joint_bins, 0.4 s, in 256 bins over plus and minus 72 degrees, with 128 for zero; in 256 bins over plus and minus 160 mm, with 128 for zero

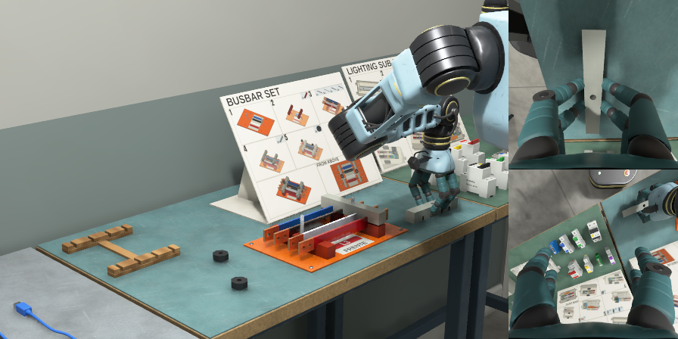R joints 95 39 -82 87 94 -101 -41, 519 -180 1139, 0 0 -100, 0 100 0, 112, tips 19 -66 131, 19 66 131, -19 66 131, -19 -66 131. L joints 50 15 -73 87 -129 92 88, 430 10 876, 0 0 -100, 93 37 0, 17, tips 19 17 130, 19 -17 131, -19 -17 130, -19 16 130. Torso joints 785. Base. Camera -1103 994 1511, 90 -32 -30, -34 -94 0

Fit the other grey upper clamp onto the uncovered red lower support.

128 128 128 128 128 128 128 255 128 128 128 128 128 128 128 128 128 128 128 128 131 129 130 133 131 133 129 5 128 126 126 128 131 124 128 131 124 128 125 124 128 128 128 128
